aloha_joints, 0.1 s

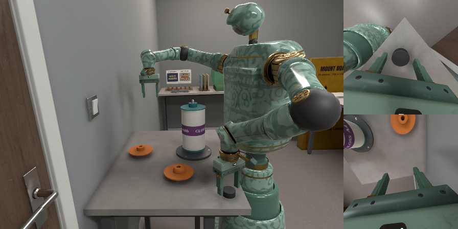R joints 119 52 -114 94 -107 102 -71, 494 -311 289, 0 1 -100, 98 -21 0, 66. L joints 77 64 -118 131 75 -76 28, 274 269 30, -1 0 -100, 95 32 -1, 70. Torso joints 380. Base. Camera 580 888 504, -16 -95 -27, -98 18 -4
[1.352, 1.115, -2.055, 2.288, 1.304, -1.335, 0.482, 0.64, 2.082, 0.906, -1.983, 1.648, -1.870, 1.781, -1.238, 0.60, 0.380, 0.000, 0.000, 0.000]

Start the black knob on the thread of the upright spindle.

[1.317, 1.100, -2.057, 2.254, 1.262, -1.303, 0.474, 0.64, 2.082, 0.906, -1.983, 1.648, -1.870, 1.781, -1.238, 0.60, 0.380, 0.000, 0.000, 0.000]
